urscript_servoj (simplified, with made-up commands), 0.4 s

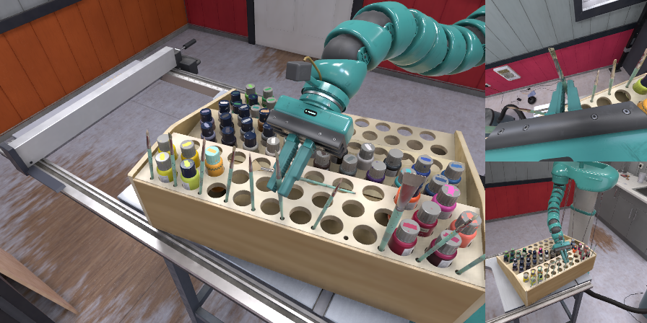R joints -16 25 -9 11 19 -22 -24, 804 318 251, 47 72 -51, 83 -55 0, 7. Torso joints 713. Camera 827 628 609, 6 -71 -70, -100 -3 -6
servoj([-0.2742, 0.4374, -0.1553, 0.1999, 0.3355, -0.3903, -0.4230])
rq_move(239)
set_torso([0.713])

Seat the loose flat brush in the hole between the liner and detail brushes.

servoj([-0.2690, 0.4221, -0.1579, 0.2155, 0.3403, -0.3883, -0.4337])
rq_move(255)
